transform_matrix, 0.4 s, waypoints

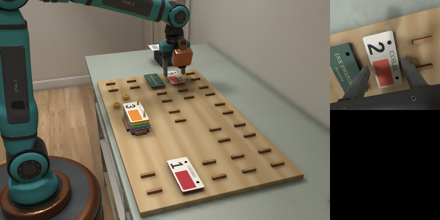R 569 303 51, 0 0 -100, 92 40 0, 62. Camera 665 -916 565, -9 87 -49, 99 11 0
matrix: -0.398 0.917 0.000 0.569 0.917 0.398 0.000 0.303 0.000 -0.001 -1.000 0.051; gripper: 0.062

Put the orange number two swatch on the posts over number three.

matrix: -0.398 0.918 0.000 0.569 0.918 0.398 0.000 0.303 0.000 0.000 -1.000 0.038
